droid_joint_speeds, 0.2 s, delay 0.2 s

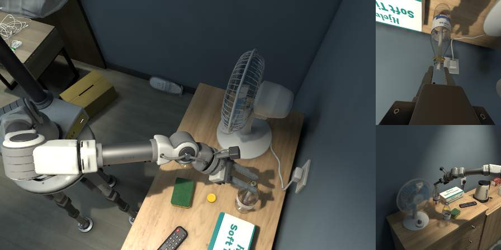R joints 34 52 65 82 -82 33 -135, 757 61 231, 75 14 -64, -18 98 0, 25. Torso joints 376. Camera 721 -240 1032, -22 44 -87, 93 37 -4

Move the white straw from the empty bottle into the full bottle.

[0.07, -0.07, 0.05, 0.07, 0.05, 0.01, -0.01, 0.60, 0.000]
